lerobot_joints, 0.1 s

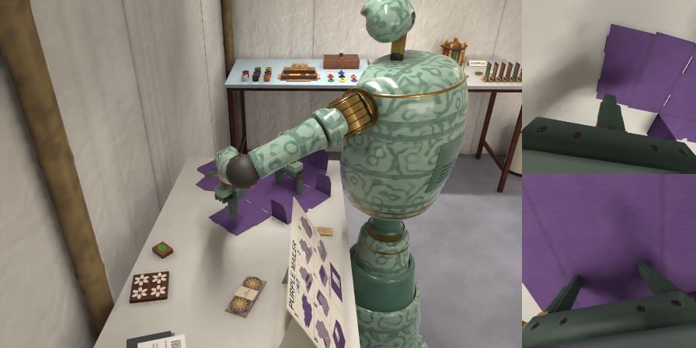R joints 55 1 -85 65 80 -92 6, 423 23 15, 0 0 -100, 100 -5 0, 100. L joints 55 59 -79 96 93 -85 61, 408 345 70, -3 0 -100, -5 -100 0, 0. Torso joints 418. Base. Camera -538 1195 982, 59 -62 -51, -74 -68 -3
{"right_j1.pos": 55.0, "right_j2.pos": 1.5, "right_j3.pos": -85.2, "right_j4.pos": 64.6, "right_j5.pos": 80.4, "right_j6.pos": -91.7, "right_j7.pos": 5.9, "right_grip.pos": 91, "left_j1.pos": 55.0, "left_j2.pos": 58.8, "left_j3.pos": -79.1, "left_j4.pos": 96.2, "left_j5.pos": 93.3, "left_j6.pos": -85.0, "left_j7.pos": 60.6, "left_grip.pos": 0, "t1.pos": 418.0, "forward.pos": 0.0, "left.pos": 0.0, "turn_left.pos": 0.0}

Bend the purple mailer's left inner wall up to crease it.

{"right_j1.pos": 54.3, "right_j2.pos": 1.3, "right_j3.pos": -85.4, "right_j4.pos": 63.5, "right_j5.pos": 79.5, "right_j6.pos": -90.3, "right_j7.pos": 4.8, "right_grip.pos": 92, "left_j1.pos": 54.8, "left_j2.pos": 56.0, "left_j3.pos": -77.1, "left_j4.pos": 84.1, "left_j5.pos": 93.6, "left_j6.pos": -81.5, "left_j7.pos": 49.7, "left_grip.pos": 0, "t1.pos": 417.5, "forward.pos": -0.1, "left.pos": 0.0, "turn_left.pos": 0.0}
